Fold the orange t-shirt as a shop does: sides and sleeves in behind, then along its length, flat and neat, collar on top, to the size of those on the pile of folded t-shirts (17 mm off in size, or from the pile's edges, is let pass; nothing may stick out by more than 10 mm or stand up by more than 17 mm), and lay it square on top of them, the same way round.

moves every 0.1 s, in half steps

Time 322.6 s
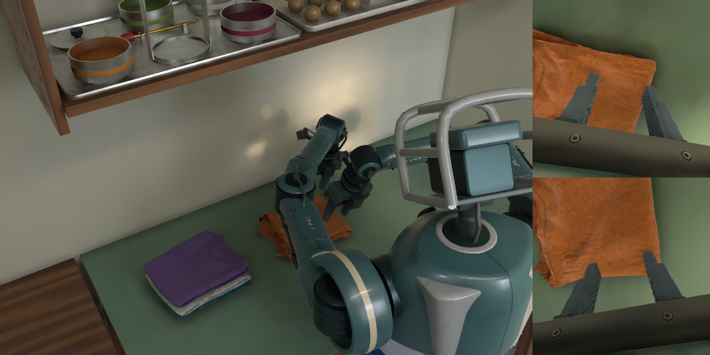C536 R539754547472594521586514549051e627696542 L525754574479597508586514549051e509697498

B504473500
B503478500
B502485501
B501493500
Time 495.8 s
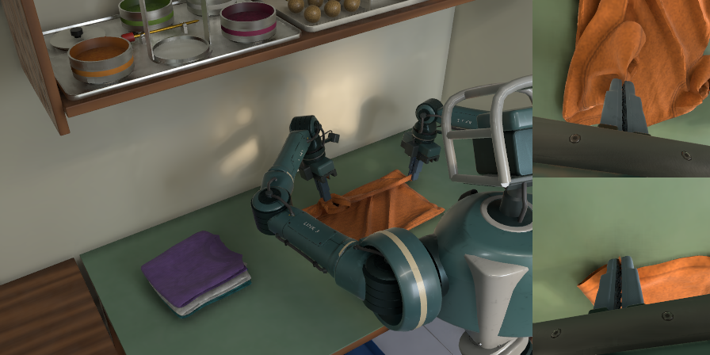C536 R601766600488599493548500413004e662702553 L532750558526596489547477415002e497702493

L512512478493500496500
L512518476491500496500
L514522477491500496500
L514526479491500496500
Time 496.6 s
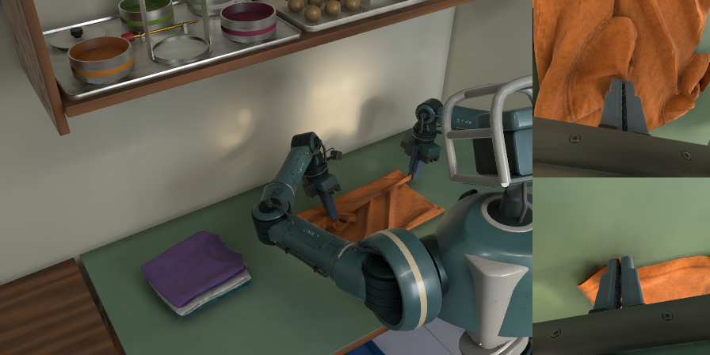C536 R601766600488599493548500413004e662702553 L536761552533592477545464419002e498709492

L500530500493500496500
L500524498492500498500
L500516498496500499500
L500510498498500500500
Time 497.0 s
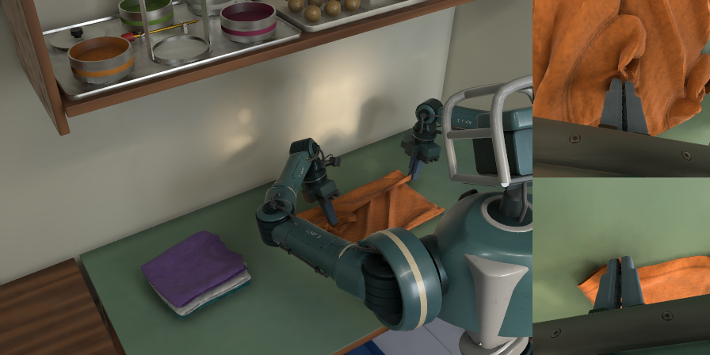C536 R601766600488599493548500413004e662702553 L537766551534590474545460420002e500712493

hold
hold
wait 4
R500500500498500500500 L500500500502500500500
R500504500491500496500 L500502500510500502500
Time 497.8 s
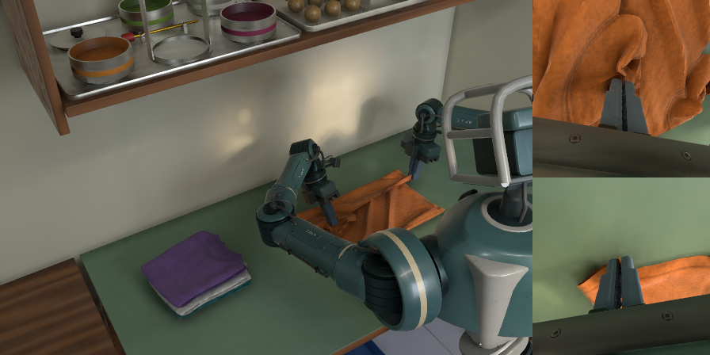C536 R601766600488599493548499413004e662702553 L537766551534590474545460420002e500712493

R500506500483498492500 L500502498517500506500
R500506500482498489500 L500504498518500509500
R500504500486500490500 L500504498517500508500
R500504500489500493500 L502502499513500507500
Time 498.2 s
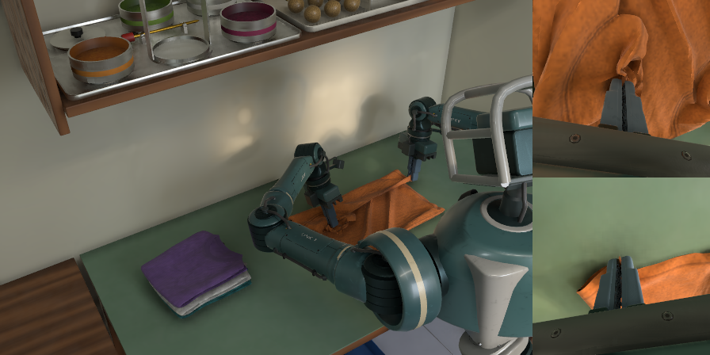C536 R601767600494598482549487414004e652703553 L537767551528595485547473416002e495712489

R500502498493500496505 L502500499509500504510
L500500498506500501507
R503500497498500500507 L501500496502500500511
R503500495 L503498495
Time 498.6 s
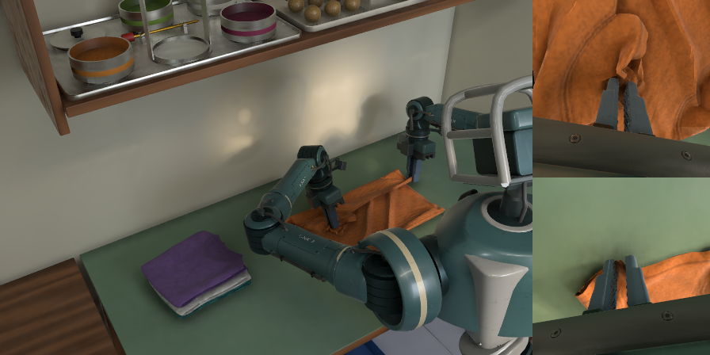C536 R602768600496597478548483414014e649703553 L537767550526596490547478415010e493711487

R503500495 L504498493
R504498493 L505498489
R504498491 L507500487
R507500489 L508500483
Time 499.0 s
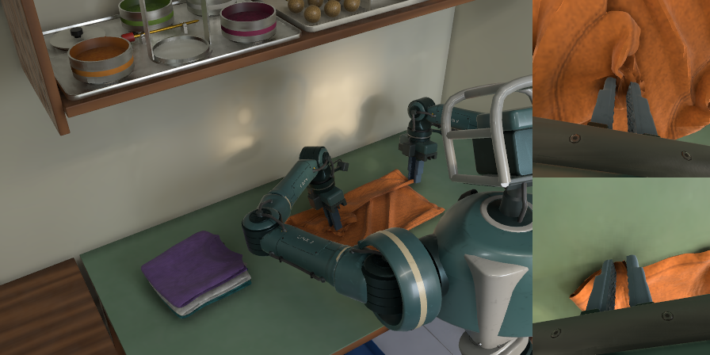C536 R602768598496597478548482414014e652703553 L538766548526596490547478415014e492712486

R507500487 L509500480
R508498485 L512500478
R507496487 L512498478
R507492487502500500500 L509494480
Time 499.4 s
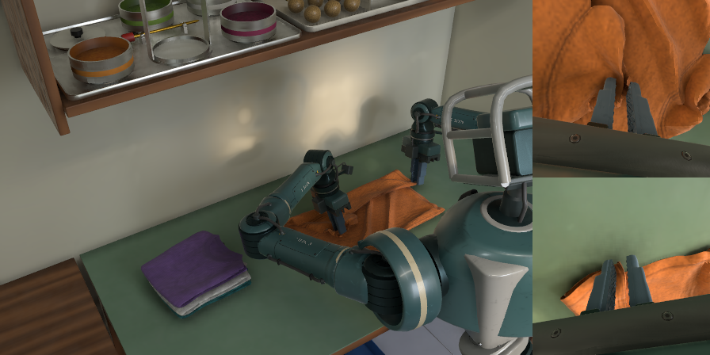C536 R604767595496597478548482414014e657703553 L541766544526596490547478415014e490712484

R505488489 L509488482502500500500
R504480491504500501500 L508480485503500503500
R504474493505500503500 L507472489507500504500
R503464495507500504500 L504464491509500504500
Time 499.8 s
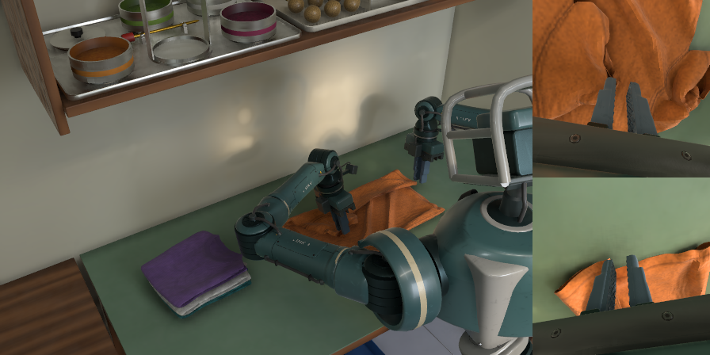C536 R605763593495598481549486414014e662700553 L542762541525597492548481414014e488710482

R503460497507500504500 L503458495509500504500
R500460498507500504500 L500462498509500504500
R500468500505500503500 L500470500509500504500
R500478500503500503500 L500478500505500503500
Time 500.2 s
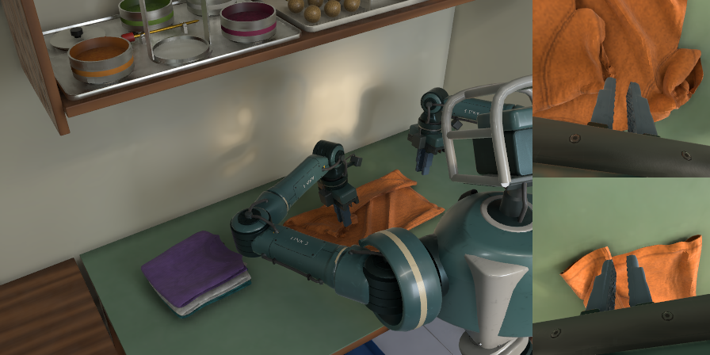C536 R605755593492599486549491413014e667697552 L543754540521598499548489413014e486706481

R500488500504500501500 L500488500503500503500
R500496500502500500500 L500494500
hold
R500500500
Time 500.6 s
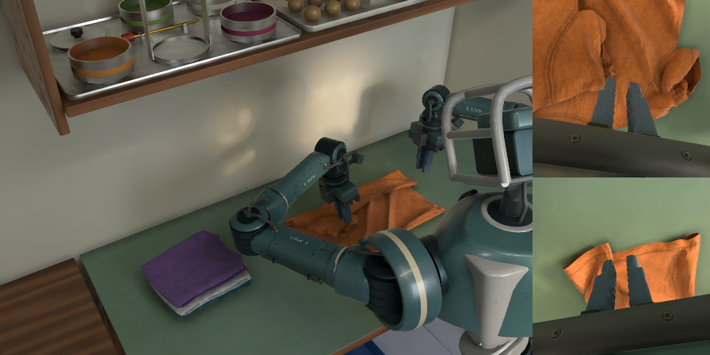C536 R605754593491599487549493413014e668696552 L543753540520598501548491413014e486705481

hold
hold
R501498494 L503498495
R505498487502500500503 L505496487500500500503
R511494474503500503500 L510492476501500502500
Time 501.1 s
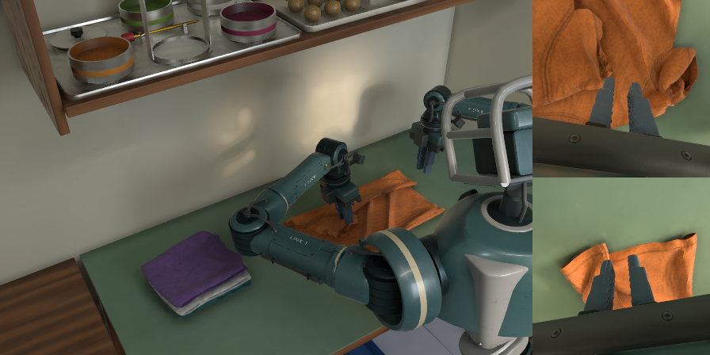C536 R606753591491599488549494413017e669696552 L543752539520598501549491413017e486705480

R514494462503500503503 L515490465
R516494452503500503500e551492484 L520490453503500503500
R518496445505500503503e552488482 L524492446503500505504
R519498441505500503500 L525496442503500505500
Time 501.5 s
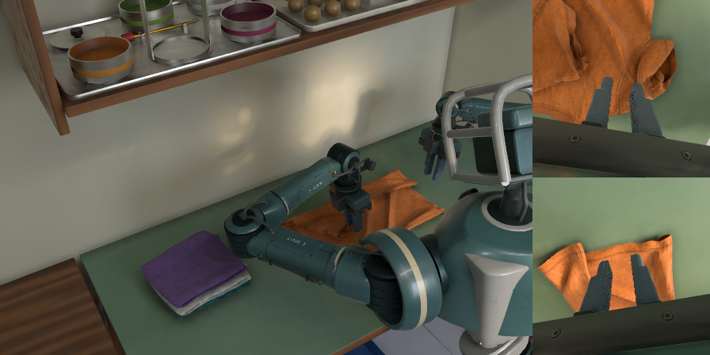C536 R610752580489599492549498413023e680694549 L548750529516599503549495413021e484704478

R517502440505500503504 L522500444501500504500
R516504442505500503500 L522500444503500503500e491492487
R516510444505500503500 L522504444503500505504
R513514450 L519506449
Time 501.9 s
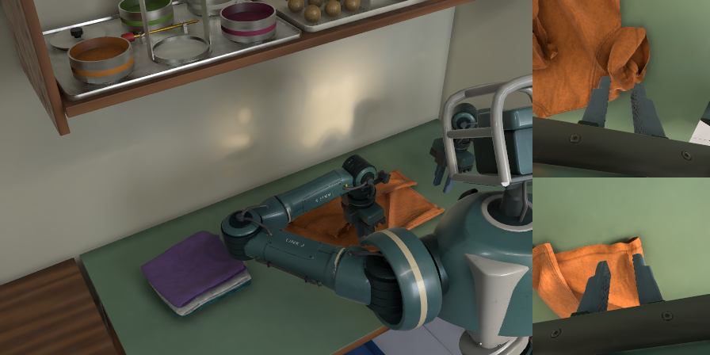C536 R614754568486599496549503413027e690694544 L553750517513599506549499413025e482703475

R511516457504500501503 L516508459501500502500
R508512469 L512506470
R505508481 L509504482
R500504492500500502500 L504502493
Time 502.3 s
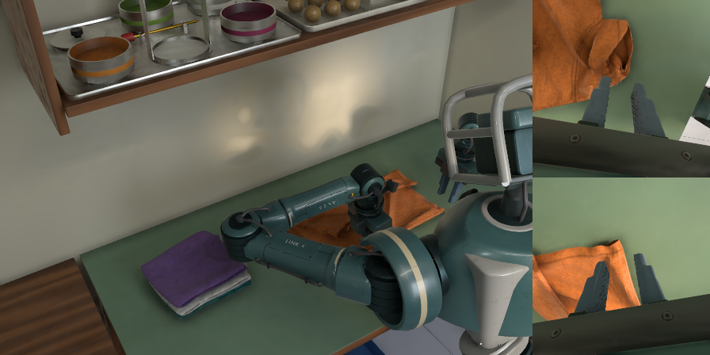C536 R615756562485599497549505413030e694695542 L556751511513599507549500413025e482704475

L500502498
hold
hold
R500502500 L500502500500500500493
R500504500500500498500 L500504502500500502485
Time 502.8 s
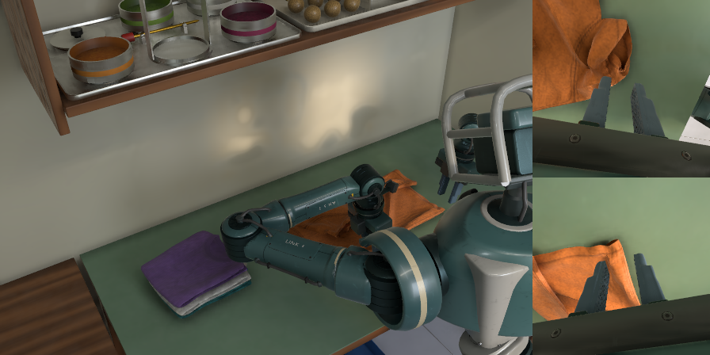C536 R615756562485599497549505413030e695695542 L556752511513599506549499413020e482704475

R500508500 L499506504
R500510500 L498510508500500500496
R498514501 L496514507
R498516501500500498500 L496518509
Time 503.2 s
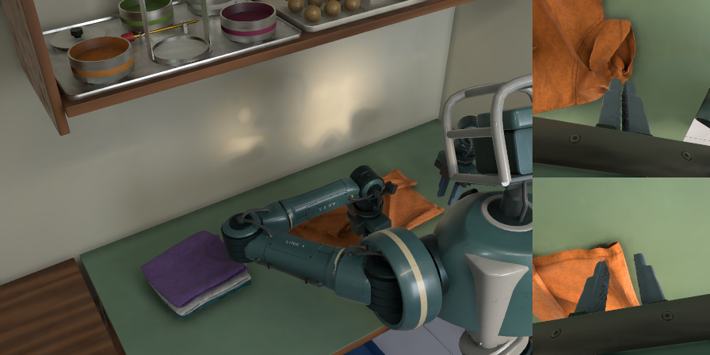C536 R615758562486599498549505413030e694696542 L555754512512599506549499413004e482705475

R498518500 L497522512
R498520500502500499500 L498524510
R498520501502500499500 L498524508
R498518501 L498524508500500502500
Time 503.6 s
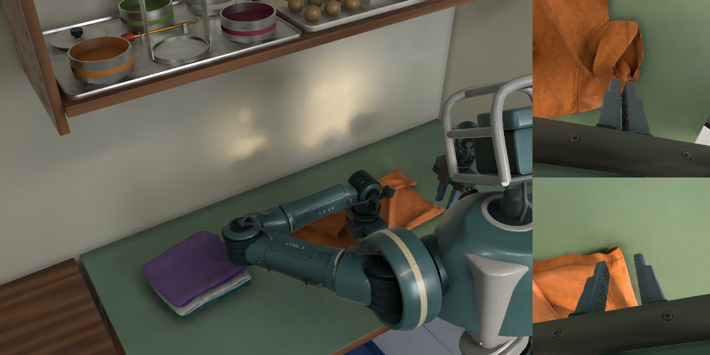C536 R614762562487599499549505413030e693697543 L555759514512599506549499413004e482707475

R498518500500502498500 L500524506
R500518500500502498497 L503526505
R500516502500500498500 L501526504
R498512501 L501524502
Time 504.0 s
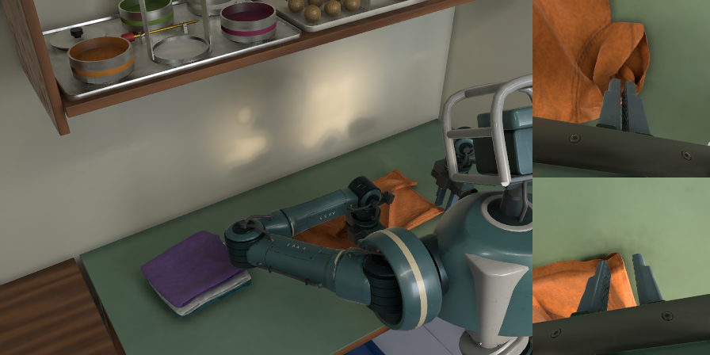C536 R614766563488599499548505413027e692699543 L555764516511599506549500413004e483710476

R498508500 L505522495
R500504500 L509520488
R500502500 L510512484
L509506482
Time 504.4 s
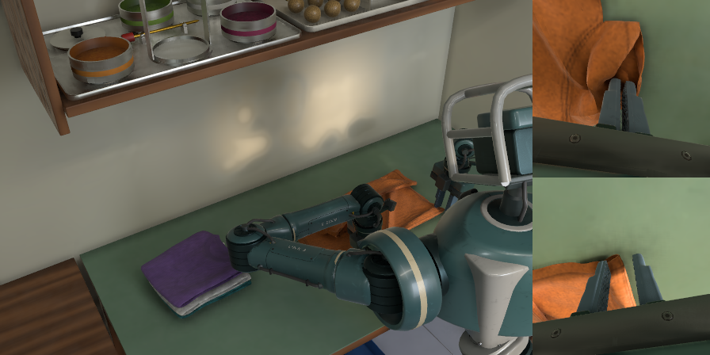C536 R614767563488599499549505413027e692699543 L556768514511599506549500413004e484712476

L510502478500500502500
L513502474
L513500474
L510500476
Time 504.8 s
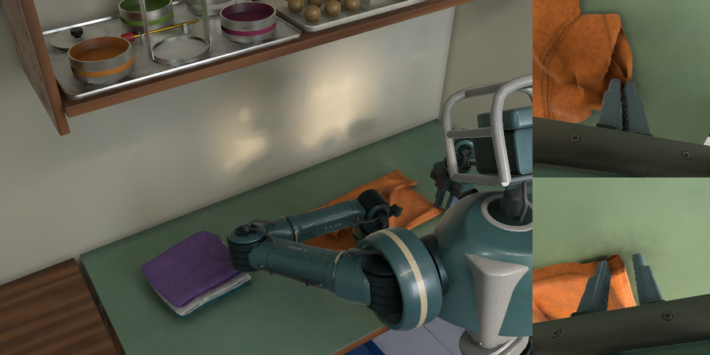C536 R614767563488599499549505413027e692699543 L559768509510599506549500413004e484713476

L510500476
L513500474
L513500474
L510500476500500502500e504496507
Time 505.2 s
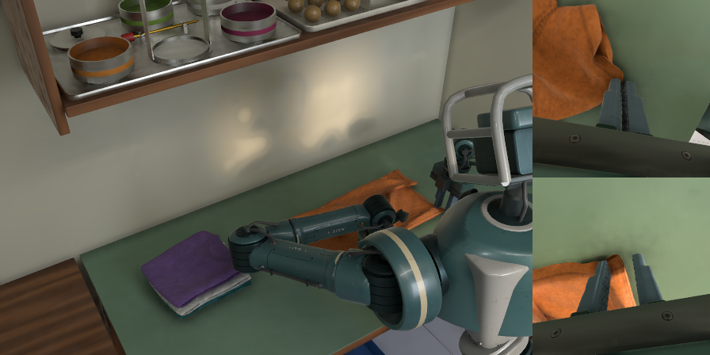C536 R614767563488599499549505413027e692699543 L561768504510599506549500413004e485714476

L510500476
L510500478
L509496480
L507488481
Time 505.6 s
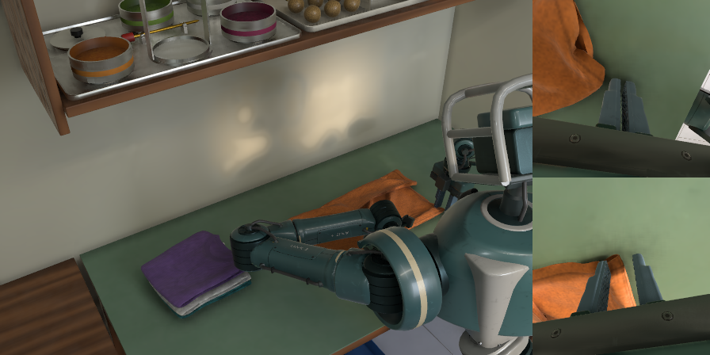C536 R614767563488599499549505413027e692699543 L564768499510599506549500413004e486714477

L505480487
L502478492500502502505
L501476496
L500476498498500500508
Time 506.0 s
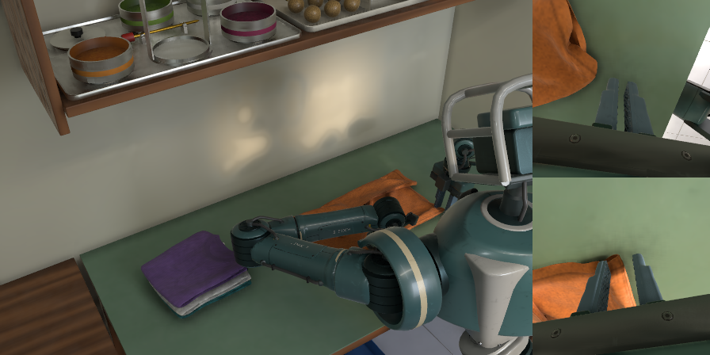C536 R614767563488599499549505413027e692699543 L564763497509599505548500412009e486712479

L497476503
L497478505500500500507
L497482505
L497486503500500502505
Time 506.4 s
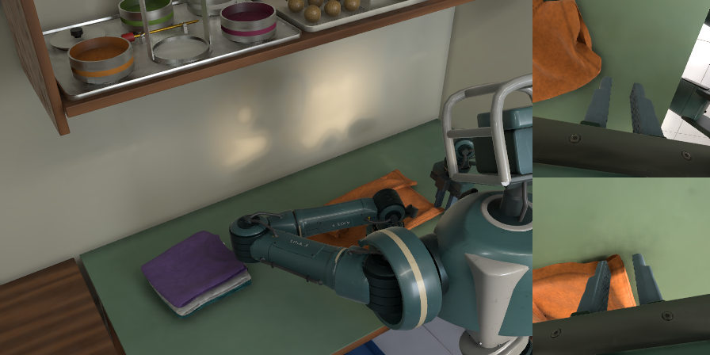C536 R614767563488599499549505413027e692699543 L564759498509599505548500412023e486709479

L497490503
hold
L500498502
hold
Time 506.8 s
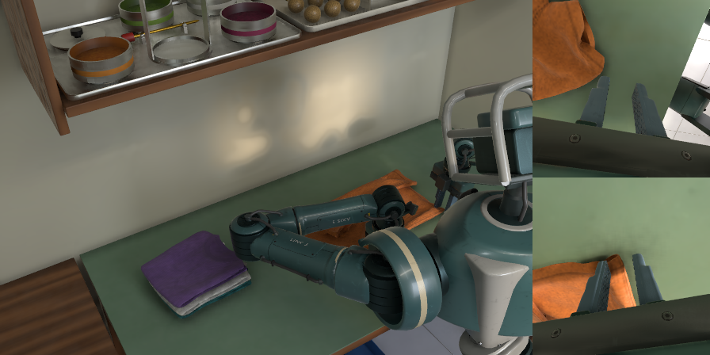C536 R614767563488599499549505413027e692699543 L564757498509600505548500413028e486708480

hold
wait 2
R500504500
R500512500
R498518500
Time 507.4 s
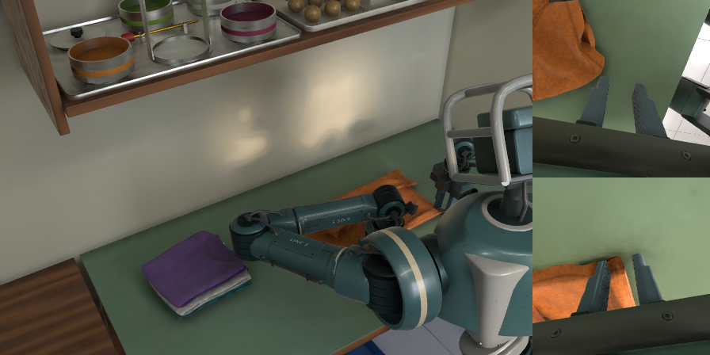C536 R614769563488599499549505413027e691700544 L564757498509600505548500413028e486708480

R498516500
R498512501
R500508500
R498508501500500500495 L500500500
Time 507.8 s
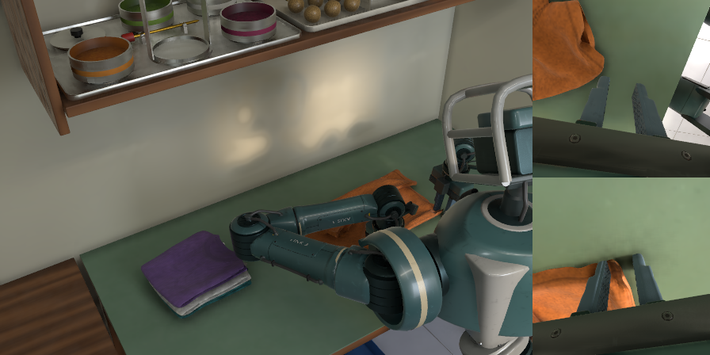C536 R614770563488599499549505413027e691700544 L564757498509600505548500413028e486708480

R497506503
R497504505500500500490
R499504506
R499504504500500500494
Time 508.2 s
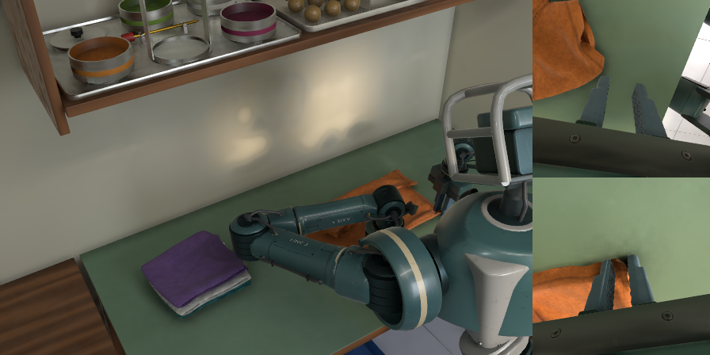C536 R613770564489599500549505413013e690700544 L564757498509600505548500413028e486708480

R497504505
R497504503500500500496
R497506503
R500506502500500500495
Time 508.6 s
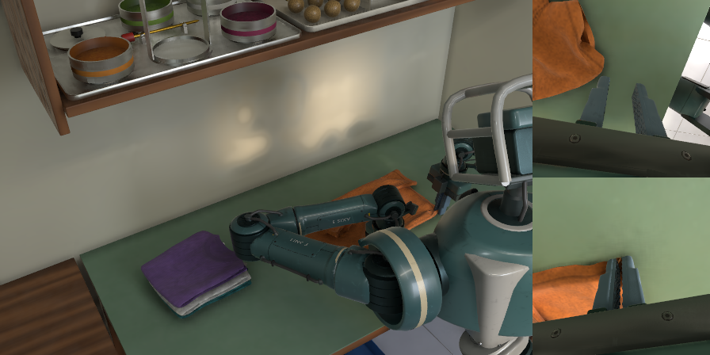C536 R613770564488599500549506413003e690701544 L564757498509600505548500413028e486708480

R499504504
hold
hold
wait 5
L499498506
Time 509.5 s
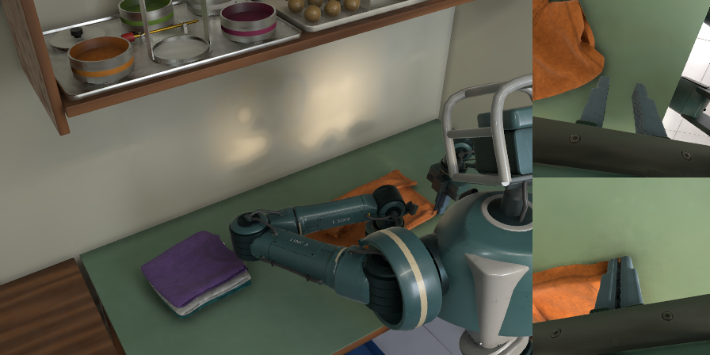C536 R612770565488599500549506413002e690701545 L564757498509600505548500413028e486708480

L496496509
R502500500498500500500 L491492518
R502496500 L489488528500500500496
R504494501 L484486539
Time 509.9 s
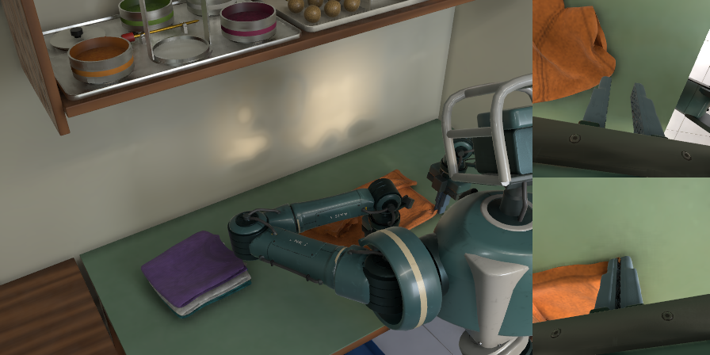C536 R613769565489599499549505413002e690700544 L561755503509600505548500412024e485707479

R504492499498500500500 L480484547500500500497
R507492498 L478482556
R509492498499500498500 L474484562
R513494497 L473488566
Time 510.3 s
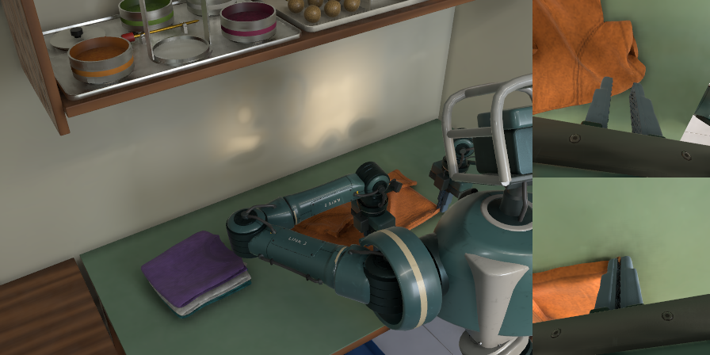C536 R614768564490599498549504413002e691700544 L556752514509600504548500412021e485705479

R516496496498500500500 L471492567502500499495
R516498496 L473496566
R514498495498500500500 L473500566
R516498496497500497500 L473504566
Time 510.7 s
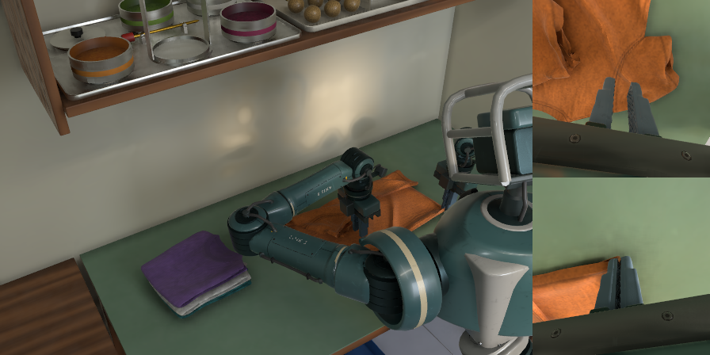C536 R617767563490599497549503413002e693699543 L550751528509599505548500412016e485704480

R516500496 L471506567500500500495
R514500495498500500500 L472510565e513496515
R514502493498500500500 L473514566
R514502495 L475516558
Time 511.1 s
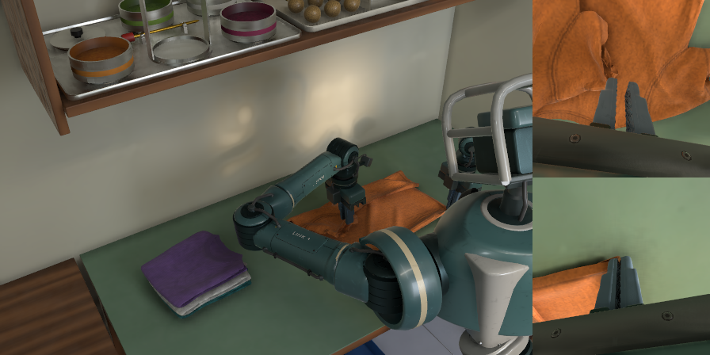C536 R621767562491599496549501413002e695699541 L543754542510599505548499412011e488704483

R511504497498500500500 L479516550
R509502498498500500500 L481516543
R507502498 L486514533502498500503
R505502497 L490510522
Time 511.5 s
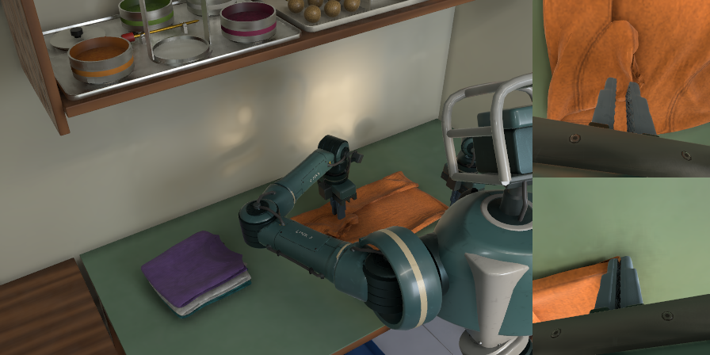C536 R622768562491599495549500413002e697699540 L539757550509599505549500413014e491705486

L495504513500500500496
R502500500
L500500502
hold
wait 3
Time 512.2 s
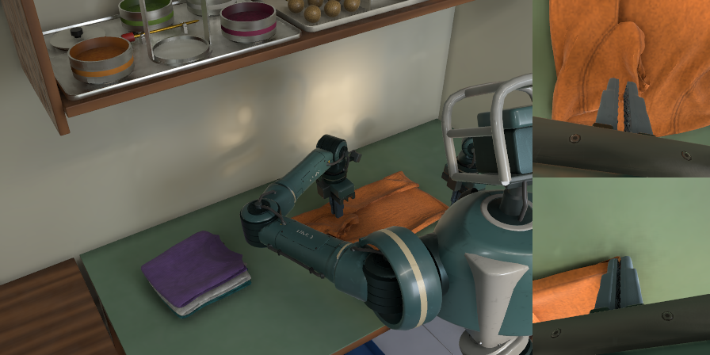C536 R622768562491599495549500413002e697699540 L539757551510599505549499413008e491706487

L500502500
L502506500
L502514500
L504520501
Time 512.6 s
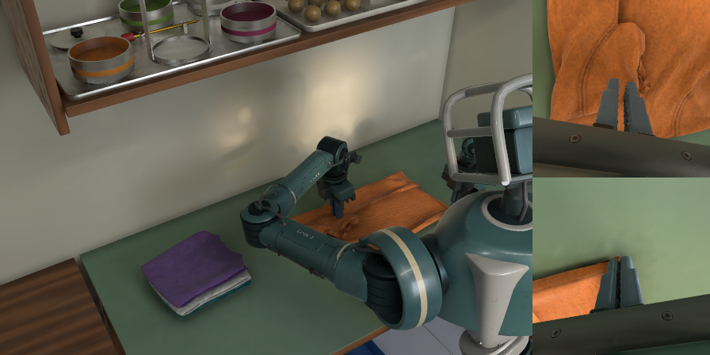C536 R622768562491599495549500413002e697699540 L539759551509599505549500413008e492706487

L504524499
L507524498
L508526494
L508526492
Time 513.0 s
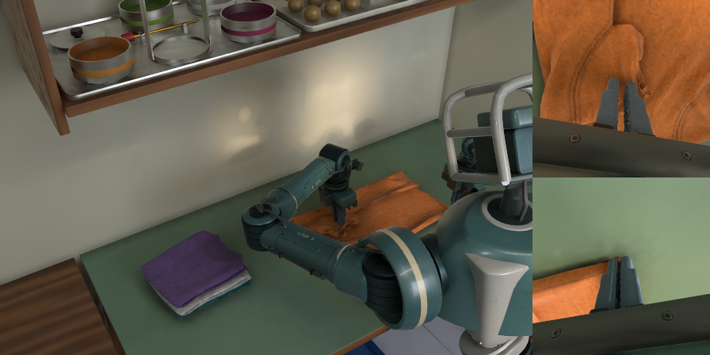C536 R622768562491599495549500413002e697699540 L541764550510599505549500413008e492709487

L509522488
L510516484
L513510481
L516506477
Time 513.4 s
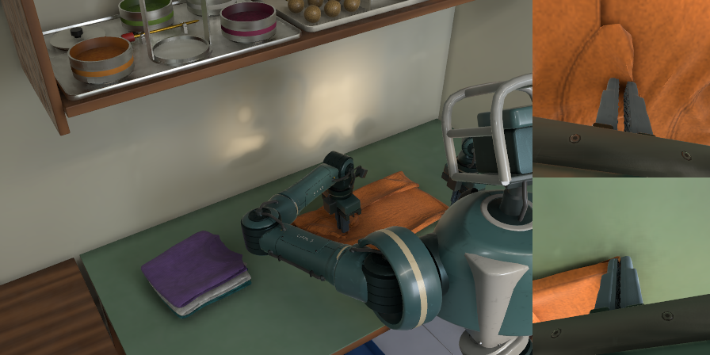C536 R622768562491599495549500413002e697699540 L543768547509599505549500413008e492711486

L516502475
L515500475
L513500474
L513500474
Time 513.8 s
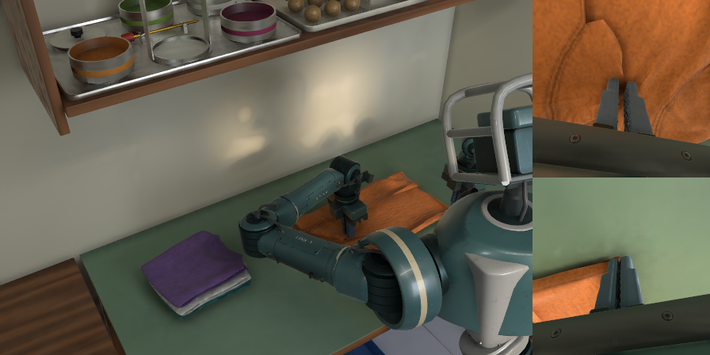C536 R622768562491599495549500413002e697699540 L546768542509599505549500413008e490711484

L512498476
L510494478
L507486481
L506480483
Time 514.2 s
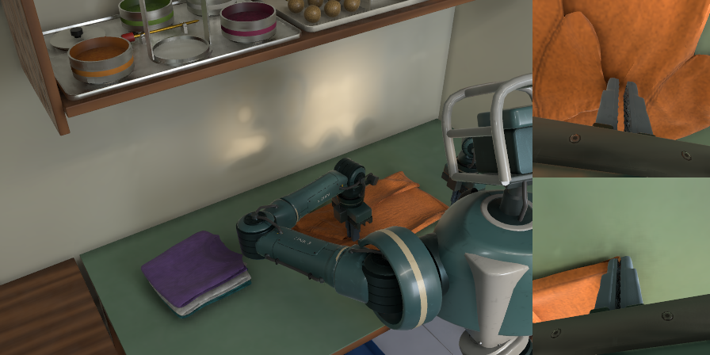C536 R622768562491599495549500413002e697699540 L548766537509599505549500413008e489711483

L504478483
L502478482
L504478483501500502500
L504478483
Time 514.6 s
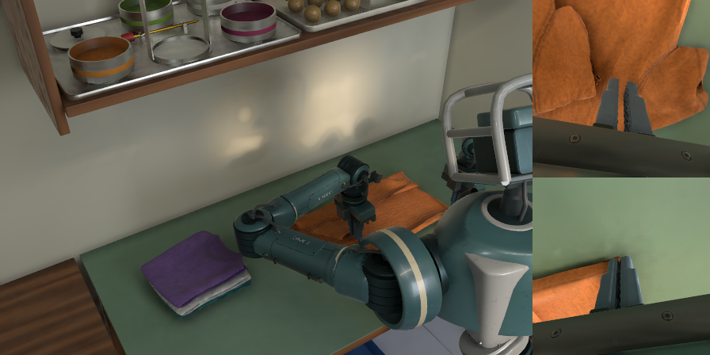C536 R622768562491599495549500413002e697699540 L550761534508599506549501413008e488709482

L503480486500500500500
L501482488
L502488492
L501492496
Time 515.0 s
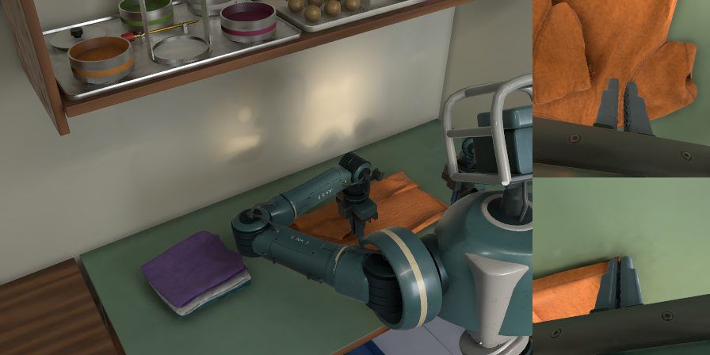C536 R622768562491599495549500413002e697699540 L550758532509599506549501413008e487707481

hold
hold
hold
L500502500500500500504
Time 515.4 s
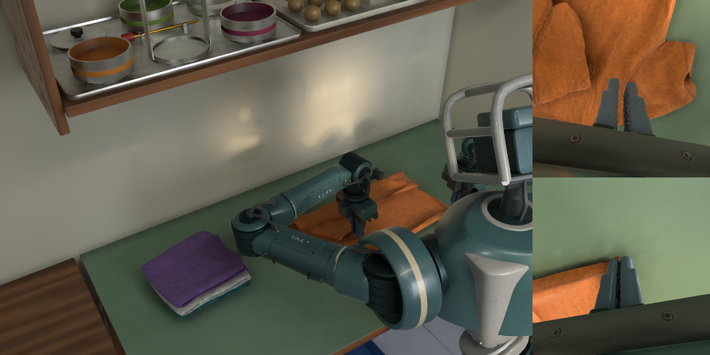C536 R622768562491599495549500413002e697699540 L550757532509599506549500413009e487707481

L500506502500500500505
L497512503
L497516505
L494518507
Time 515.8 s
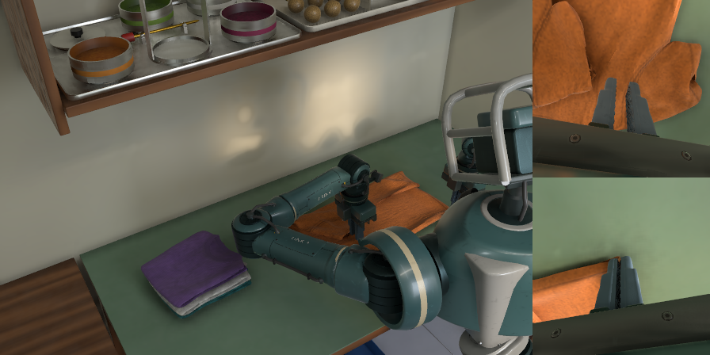C536 R622768562491599495549500413002e697699540 L549760532509599505549500413013e487708481

L496520509500500500503
L493524511
L495524511
L495522511
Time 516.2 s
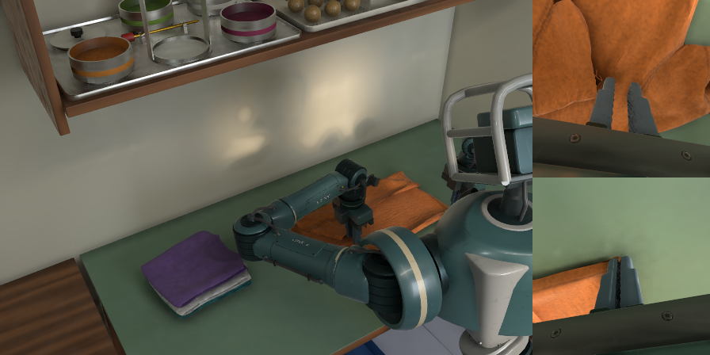C536 R622768562491599495549500413002e697699540 L548765534509599505549500413016e488710481

L493518513
L492512517
L491506518500500500504
L491502518
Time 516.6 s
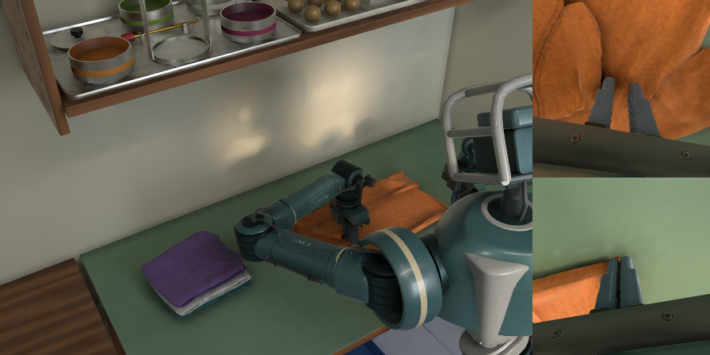C536 R622768562491599495549500413002e697699540 L546767538509599505549500413020e488711482

L492500517
L493500513
L496500509
L499500506
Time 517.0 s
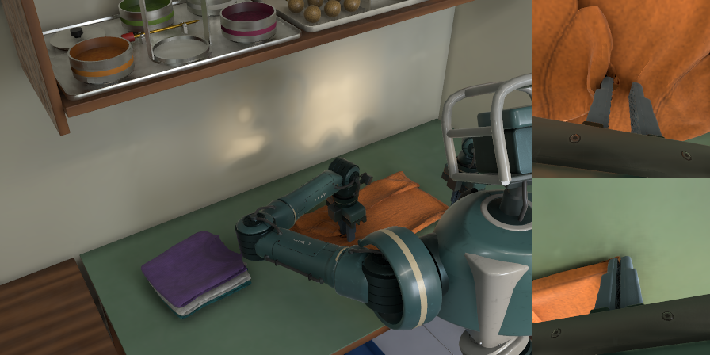C536 R622768562491599495549500413002e697699540 L545767540509599505549500413020e489711482

L500500502
hold
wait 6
L500496502
L497494503
